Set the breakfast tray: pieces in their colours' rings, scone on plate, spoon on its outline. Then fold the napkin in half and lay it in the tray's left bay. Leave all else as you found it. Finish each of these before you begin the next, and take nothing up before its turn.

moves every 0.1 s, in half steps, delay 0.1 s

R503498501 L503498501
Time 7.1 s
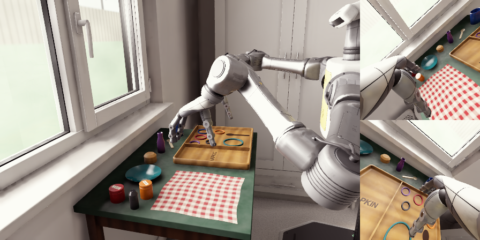C517 R538590543500600500410500543104t509490633i525612635m507613635r489613631e599534611 L507576436500600500590500457104t509510633i525388635m507387635r489387631e574570362

R503494501 L503492501
R503482501e499486498 L503480501e498484501
R503466501e499470498 L504464501e498468501
R503450501e499458498 L504452501e496456501
R504452501e499460498 L504452501e496456501
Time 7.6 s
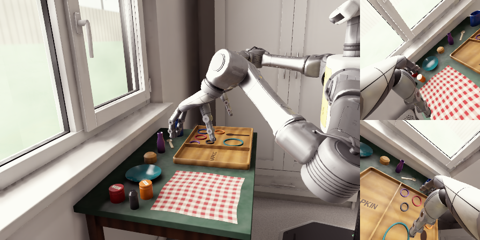C517 R538583543500600500410500543104t509490633i525612635m507613635r489613631e599528611 L507569436500600500590500457104t509510633i525388635m507387635r489387631e573564362

R503458501e499462498 L503456501e496460501
R502466499e497468499 L503464501e499466503
R503462501e497466499 L502462499e499464503
R503456501e500460500 L502456499e498458501
R503462501e499464498 L504460501e498462501
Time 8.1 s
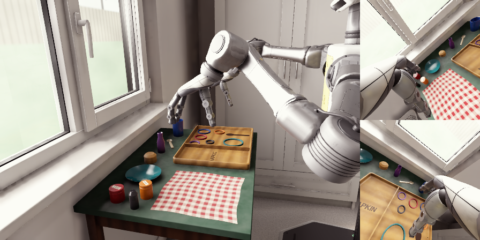C517 R538573543500600500410500543104t509490633i525612635m507613635r489613631e599520611 L506560435500600500590500457104t509510633i525388635m507387635r489387631e573556362

R503466501e497468499 L504464501e498466501
R503468501e497470499 L503470501e501470502
R503480501e497480499 L503480501e501478502
hold
L503498501
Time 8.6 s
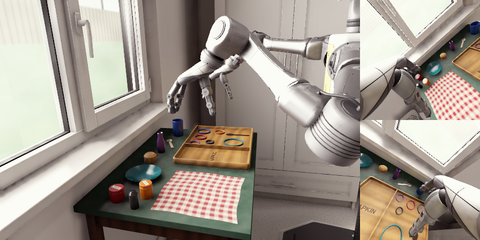C517 R538566543500600500410500543104t509490633i525612635m507613635r489613631e599511611 L507553435500600500590500457104t509510633i525388635m507387635r489387631e574547362

hold
hold
hold
B502503506
B505510521
B509518538
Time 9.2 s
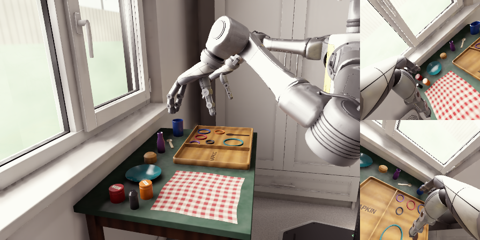C517 R537566541500600500409500541104t509490633i525612635m507613635r489613631e594511608 L507552433500600500591500459104t509510633i525388635m507387635r489387631e575547358

B511523548
B511522547
B509517536
B505508518
hold
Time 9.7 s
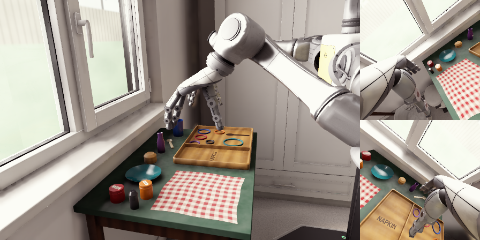C517 R521566511501600501404500527104t509490633i525612635m507613635r489613631e570511590 L507553400500600501596500473104t509510633i525388635m506387635r489387631e586547340

hold
hold
hold
hold
hold
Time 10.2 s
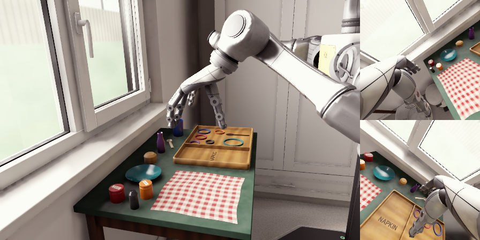C517 R521566513500600500404500527104t509490633i525612635m507613635r489613631e570511590 L508553402500600500596500473104t509510633i525388635m507387635r489387631e586547340

hold
hold
hold
hold
R504500499498500498500
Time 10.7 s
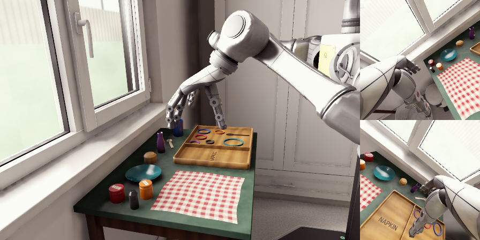C517 R521566513500600500404500527104t509490633i525612635m507613635r489613631e570511590 L508553402500600500596500473104t509510633i525388635m507387635r489387631e586547340

R511504496491502496500
R523508492480506491500e506512511
R534512484469512485500e512510522
R545512478457516477500e518520529
R555508469448522471500e520528533
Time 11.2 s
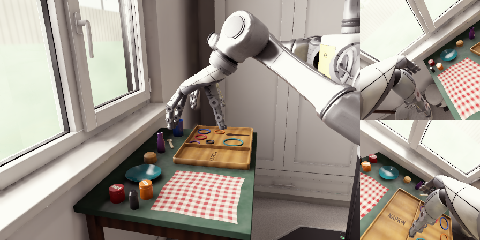C517 R527569509508598482406514532104t509490633i525612635m507613635r489613631e572514595 L508553402500600500596500473104t509510633i525388635m507387635r489387631e586547340

R561498464439530465500e526534540
R566486461429538456500e535536546
R566468461423546447500e542540553 Le496500501
R559446465417554438500e549546556
R542422474414562430500e555544557
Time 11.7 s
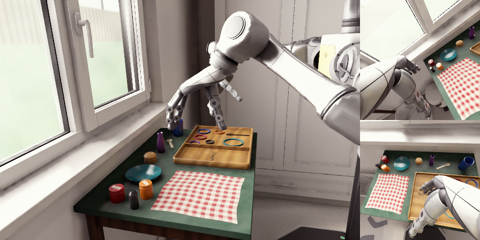C517 R544563496523561424435568535104t509490633i525612635m507613635r489613631e582523607 L508553402500600500596500473104t509510633i525388635m507387635r489387631e586547340

R525408491412570419500e564542559
R501398514410576409500e572546558
R475396539410578401500e578546557
R452404568411580392500e581542552
R432426596410580386500e582538546
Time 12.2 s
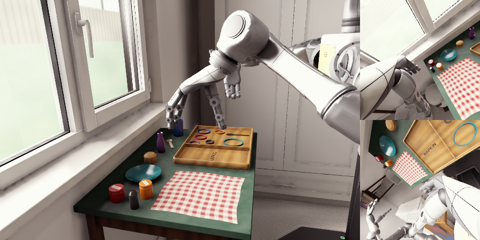C517 R542535498472483406518596477104t509490633i525612635m506613635r489613631e601532622 L508553402500600500596500473104t509510633i525388635m507387635r489387631e586547340

R421452620411580384500e585534543
R420482641411578384500e587526539
R427514654412578386500
R440546660415576390500
R460570658418574395500
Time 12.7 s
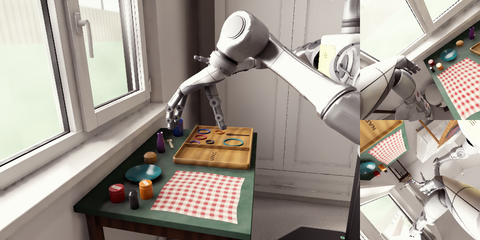C517 R518530536405504469531503405104t509490633i525612635m506613635r489613631e624536633 L508553402500600500596500473104t509510633i525388635m507387635r489387631e586547340

R481590650423572402500
R501600638428568410500
R518602621436566418500e563498513
R534598606444562427500
R542590586454556437500
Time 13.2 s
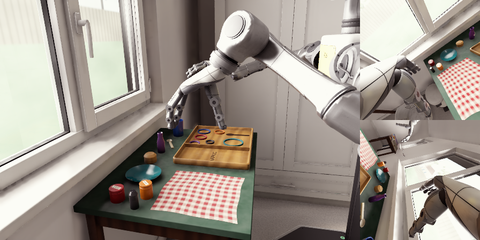C517 R518558573430572498449448431104t509490633i525612635m506613635r489613631e642534637 L508552402500600500596500473104t509510633i525388635m507387635r489387631e586547340

R545578569462550446500
R544564553470540457500
R538548540478532468500e523494502
R527532525485522476500e510502500
R517516513492512487500e502498500
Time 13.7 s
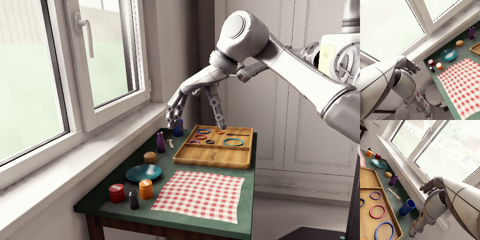C517 R530577588464593492411463473104t509490633i525612635m506613635r489613631e650532637 L508552402500600500596500473104t509510633i525388635m507387635r489387631e586547340

Re500498500
hold
hold
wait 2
R504498499
hold
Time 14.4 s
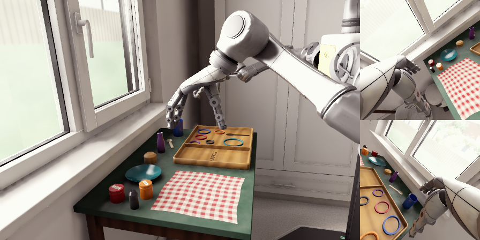C517 R531578589466594491409465477104t509490633i525612635m506613635r489613631e651531637 L508553402500600500596500473104t509510633i525388635m507387635r489387631e586547340

hold
hold
Li499500500m500502500
Li497500500m499521498r499511501
Li494500500m498547484r499545493
Li493500500m500557458r500563468
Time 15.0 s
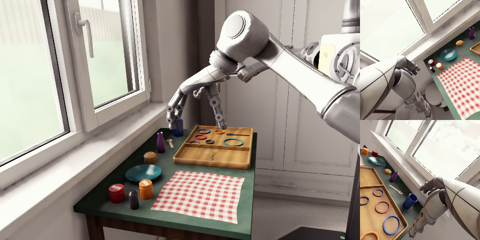C517 R531578589466594491409465477104t509490633i525612635m506613635r489613631e651531637 L508552402500600500596500473093t509510633i521388635m505414631r488406632e586547340

Lm501540455r501552444
Lm502516469r502522451
hold
Lm500501493r500499492
Lm500500495
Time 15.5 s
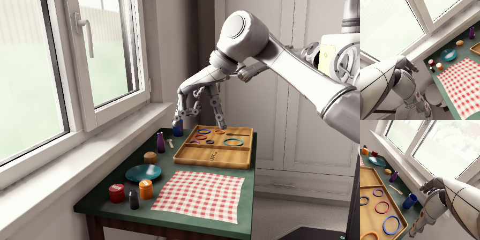C517 R531578589466594491409465477104t509490633i525612635m506613635r489613631e651531637 L508552402500600500596500473073t509510633i517389635m507453584r489456572e586547340

Ri499500500m500498500 Lr500500499
Ri497500500m499479498r499489501
Ri494500500m499453484r499455493
Ri493500500m500443458r500437468
Rm501460455r501448444
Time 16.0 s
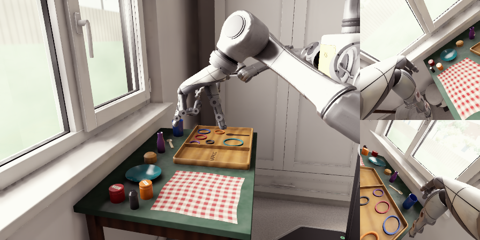C517 R531578589466594491409465477081t509490633i519612634m505563616r487565621e651531637 L508552402500600500596500473073t509510633i517389635m507453581r489456571e586547340

Rm501484469r502478451
hold
Rm500499493r500501492
Rt500502501i499499500m500500495 Lt500498501i499501500
R496500491500502498500t501505501i500496501 L495506507502500500500t501495501i500504501
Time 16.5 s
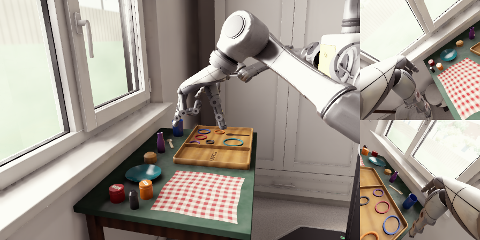C517 R531578589466594491409465477072t509490633i516610635m506547582r489544572e651531637 L508552402500600500596500473072t509510633i516390635m507453581r489456571e586547340

R487504474497506496500t500510502i500493502m500500498r500500499 L484516521506502499500t500490502i500507502m500500499r500500499
R473512454495508495500t500499500i500502499r500499500 L468532536509504496500t500501500i500498499r501500500
R459516434491512494500t500500499i500503499 L454544549513506495500t500500499i500497499
R453518421488516492500t500498499 L446554559517508495500t500502499r500500501
R450518416488518490500t500501500m500500501 L441558564521510494500t500499500m500500501e450558548
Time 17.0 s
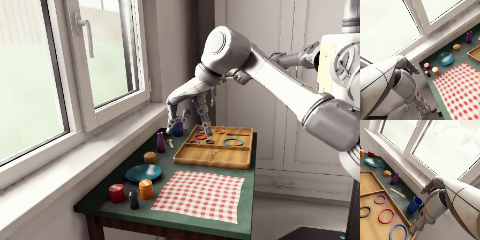C517 R524581578470595489406469486064t509495634i517603637m506547580r489543571e640541635 L500561411504600508595499469064t509505634i517397637m507453580r490456571e580550344

R450520416488518490500t500515503i500489502m500500498r500501498 L441558566523510494500t500485503i500511502m500500498r500500498
R449520414486518492500t500501500i500506499m500500501r500501500 L441558568523510494500t500499500i500494499m500500501r500501500
R451520413484520493500t499500500i500506499m500500501e408558442 L441558568521510494500t499500500i500494499m500500501r500501500
R452520415484520493500t499507500i500496500m500500499r500500499 L441558568521508492500t499493500i500504500m500500499r500500499
R450520416484520493500t500522501i500479502m501500496r500500497 L441560568523508492500t500478501i500521502m500500496r500500497
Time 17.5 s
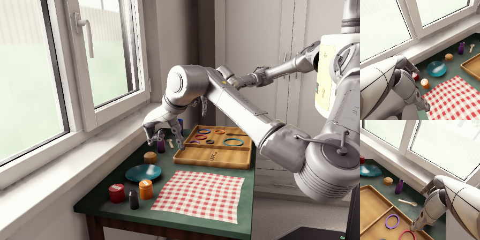C517 R508588552477595480403478509058t510501635i517602637m506547580r489544571e610561620 L482578432515595528591498459058t510499635i517398637m507453580r489457571e564566361

R449520414482520493500t500522500i500480502 L439560568523510492500t500478500i500520502r500500497
R450522416483522495500t498486497i500514497m500500502r500500502 L439560566521510492500t498514497i500486497m500500502r500500502
R450520416483522497500e436540416 L439560566521508490500m500500502
R452522415481520497500e442534415 L441564564521508490500m500500503
R452522415481520497500t499493499 L440568560519508490500t499507499
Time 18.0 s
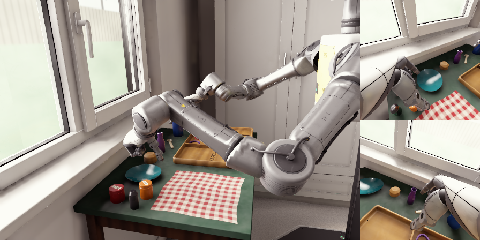C517 R494594528477592468406487531063t510497634i517606635m507547580r489544571e591573598 L465595450528585544587497450063t510503634i516394635m507453579r489457571e552573382

R452522417481522497500 L440570548515506493500
R452522417482522499500 L443572535513504494500
R452522415482520501500e462522405 L451562523509502496500
R452522415482520501500e466514405 L462544515
R452522417482520501500e470510402 L477522508
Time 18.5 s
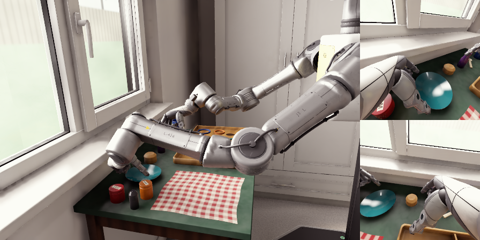C517 R480600504472586458413496550066t509495633i517607635m507547580r489544571e580580572 L451612459535578551584497446066t509505633i516393635m507453580r489457571e540571403

R454522417484518503500 L494506503
R457530422484518503500
R461538432487516505500
R471542453489512504500
R485540476492508503500
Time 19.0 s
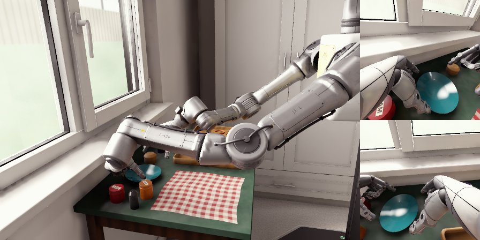C517 R468610484465580451421503562066t509495633i517607635m507547580r489544571e576582547 L450613459535579551585497447066t509505633i516393635m507453580r489457571e539570404

R495528495e501502484
R500512502
hold
hold
hold
hold
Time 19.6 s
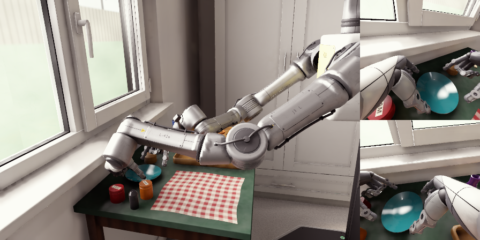C517 R467614483463579451422503563066t509495633i517607635m507547580r489544571e576583546 L450614459535579551585497447066t509505633i516393635m507453580r489457571e540570404

hold
R501496504 L506494501
hold
R503496504 L504494501
hold
hold
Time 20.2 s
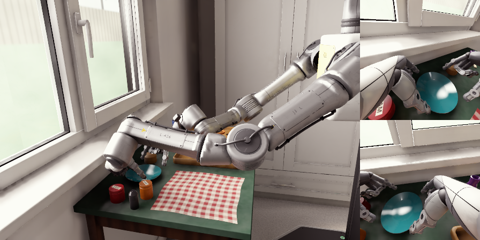C517 R467613483463579451422503563066t509495633i517607635m507547580r489544571e576583546 L450613459535579551585497447066t509505633i516393635m507453580r489457571e540571404

R504506499 L504506501
R504514497 L504514501
R504520497 L504520501
R504522499 L504524501
R504522501 L504522501
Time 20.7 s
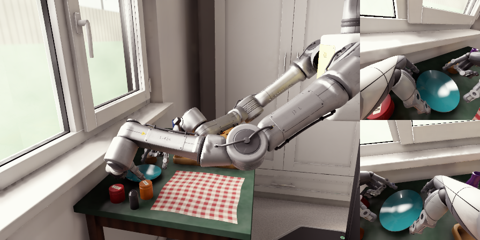C517 R467618483463579451422503563066t509495633i517607635m507547580r489544571e577584545 L450618459535579551585497447066t509505633i516393635m507453580r489457571e540572405

R502520502t500502500i499498500 L504518499t501498500i500502500
R502514502t500506501i500494501m500500499r500500499 L502514502t500494501i500506501m500500499r500500499
R502510502t500502500i500498500m500500501r500499500 L502510502t500498500i499502500m500499500r500499500
R502504500t500503500i500496500m500500501 L505502503t501497500i500504500r500500501
Rt501505500i500494500 Lt501495500i500506500m500500501r500500501
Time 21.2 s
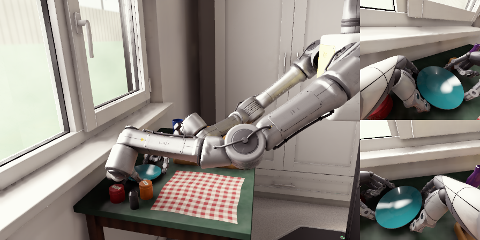C517 R467622483463579451422503563060t510499634i516603635m507547580r489543571e578585543 L450622460535579551585497447060t510501634i516397636m507453580r489456571e540572407

R502496498t501509500i500495500 L507498503i500505500
Rt501504500i500496500 Lt501495500i500504500
Rt501504500i500496500 L505496503t501496500i500504500
R500498500t500502500i500498500m500500499 L505496503t501496500i500504500
Rt500506500i500495500m500500497r500501498 L505496505t500498500i500501500m500500499r500500499
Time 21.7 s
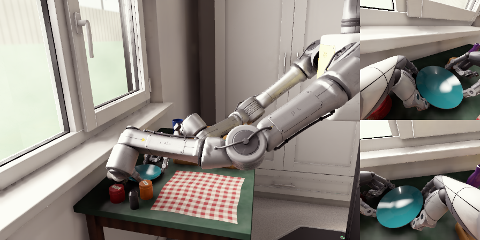C517 R467622482463579451422503563048t511507634i516595636m507547580r489543571e578585543 L450622460535579551585497447049t511494634i516405636m507453581r489457572e540573407

R502496500t500502500i500498500m500500499r500501500 Lt500496500i500503500m500500497r500500497
R502496500t500503500i500497500 L505496503t500496500i500503500m500500496
Rt500505500i500495500m500500498r500500498 Lt500494500i500506500r500500497
Rt500505500m500500496 Lt500494500i500506500m500500497r500500497
Rt500505500i501495500r500500497 Lt500494500m500500497r500500497
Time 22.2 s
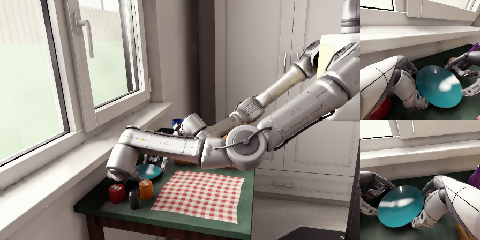C517 R466622482463579451422503563044t512509634i516592635m507547577r489544569e578585543 L450622460535579551585497447044t512491634i516409635m507453576r489457568e540573407

R502496502t500503500i501497500m500500497r500500497 L507494503t500497500i501502500m500500497r500499498
R507486503t500502500i501498500r500501498 L509486506i501500500m500500499
R511474506t500501500i500499500m500501500 L514474510t500499500m500500501r500499501
R518460511m500500502r500500501e498496525 L521460514m500500502r500500502
R528450517i500499500e500498535 L530450519t499500500i501500500m500500502
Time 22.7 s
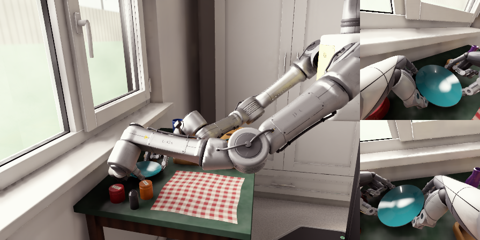C517 R468617484463579451423503563043t512510634i516592635m507547575r489545566e578585546 L453617462534579551585497447043t512490634i516409635m507453575r489456567e542574403

R540444527500498502500t500501500i501500500m500500502r500499502e507504548 L542444529t500499500i500501500m500500502r500501502
R550444538500496500500t499500500m500500502 L556444537500496500500m500500502
R561454546500492500500r500500502 L567454545500494500500t500499500
R569466552500492500500 L576466549500494500500m500500501r500500501
R571480556500492500500m500500501e540518574 L581480552502494500500m500500501
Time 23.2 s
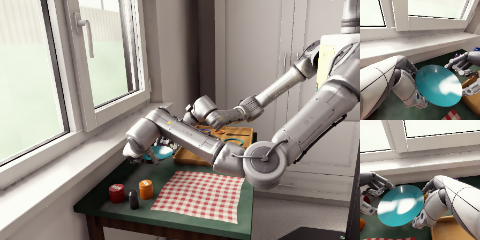C517 R482605494464579450420502560044t512509634i516592635m507547578r489544569e584589562 L467605471532580552587497450043t512490634i516409635m507453577r489456569e551582394

R574490558500490498500e545516577 L581490554502492500500
R576498557500490498500e552516574 L582498556502492500500
R576502559500490500500e556514571 L584502556500494498500
R576504557500490500500e560512570 L583504554500494498500r500500501
R576504557500490498500e561508568 L583504554502492500500
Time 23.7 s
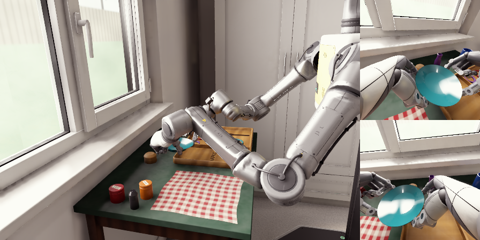C517 R502605509468579447416502554044t512509634i516592635m507547578r489544569e599594582 L489605486528579554590497457043t512490634i516409635m507453578r489456570e562593393

R574502558500490498500e564502570 L583502554502492500500m500500501
R574502558500490500500e568498569 L584502556500492500500
R576504557500490500500e572494568 L582504556500492500500
R576504557500490500500e576488567 L582504556500492500500
R576504557500490498500 L583504554500494498500
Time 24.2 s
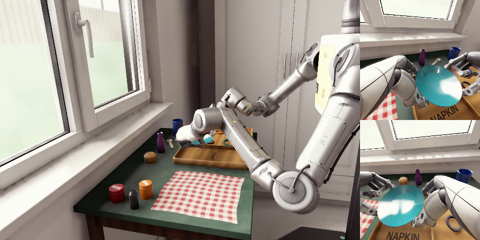C517 R522606525473579445411502546044t512509634i516592635m507547578r489544569e619593601 L511606500523579557594498465043t512490634i516409635m507453579r489456570e574605401

R574502558500490498500 L583504554500494500500
R574502558500490500500 L583506554500492500500t500501500i501498500
R575504555500492500500 L581504554498492500500t500499500i501500500
R575504555500492500500e588456557 L581506554498494500500
R573506554500492500500 L581510554500494498500t500501500i500499500
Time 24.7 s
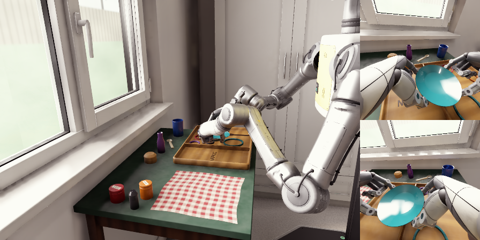C517 R540607539477579443408502540044t512509634i516592635m507547578r489544569e638588613 L531607513519579558596498472043t512490634i516408635m507453579r489456570e584613411

R571512552500492498500 L579514553500494498500
R566518549500492498500 L574520547500494500500t500499500i500501500e529512525
R556522540500492500500 L562524539500494500500t500499500e518506511
R544526530 L548526530500496500500e511502502
R530524521 L532522520e495498495
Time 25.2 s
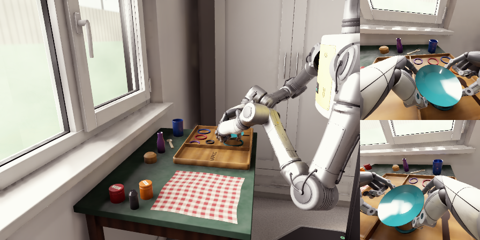C517 R558613553481578441406502534044t512509634i516592635m507547578r489544569e664574624 L551612527515579559598498479044t512490634i516408635m507453579r489456570e595618421

R521520512502498500500 L521520512e495498493
R509510504 L511512504t500501500i500499500e500500498
R504502499 Lt500499500i500501500
hold
hold
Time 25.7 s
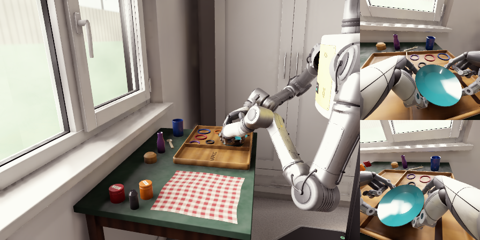C517 R560616555482579441406502533044t512509634i516592635m507547578r489544569e668573624 L553615529515579559598498478044t512491634i516408635m507453579r489456570e595618419

hold
hold
R501498496 L500498498
R499498494 L499500496
R499498494 L499500496
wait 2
R505500495 L503500495
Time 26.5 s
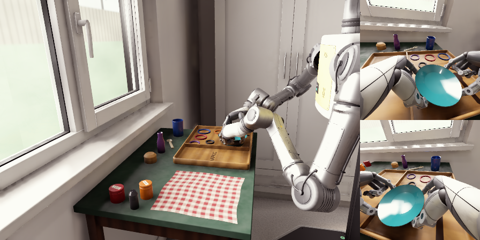C517 R560616554482579441406502533044t512509634i516592635m507547578r489544569e668574624 L553616528515579559598498478044t512490634i516409635m507453579r489456570e595618419

R507502493 L505502495
R507506493 L507506495
R505508495 L505508495
R501508496 L504510497
R502508498 L502508498
